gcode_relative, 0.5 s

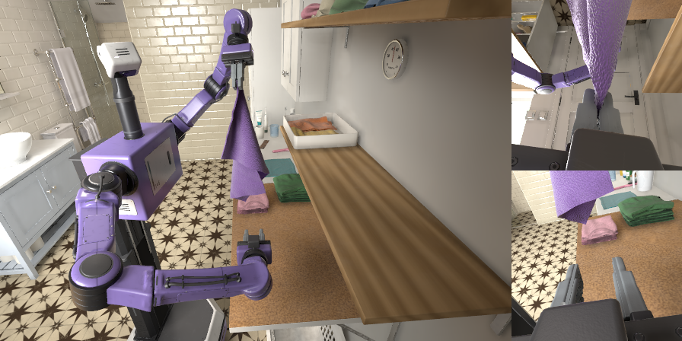R 494 -190 1076, -14 97 -21, 99 15 0, 36. L 430 24 1497, 4 -57 -82, 100 -3 7, 7. Base. Camera 597 -817 1647, -12 87 -47, 99 12 -3

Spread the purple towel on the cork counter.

T2 G91 G1 X4.3 Y2.3 Z-0.9 A6.6 B-14.0 C-11.4 S4.3
